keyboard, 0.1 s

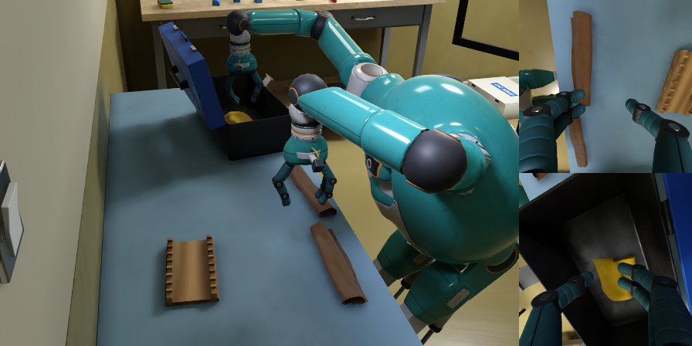R -49 648 1554, 7 100 -1, -100 7 0, 34, tips 0 -26 146, 12 25 147, -12 25 147. L 90 619 947, 0 100 0, -98 0 -20, 57, tips 0 38 146, 12 -37 147, -12 -36 147. Base. Camera 788, 0 51 86, 100 0 0

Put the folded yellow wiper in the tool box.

R> f1 w4 k1 e4
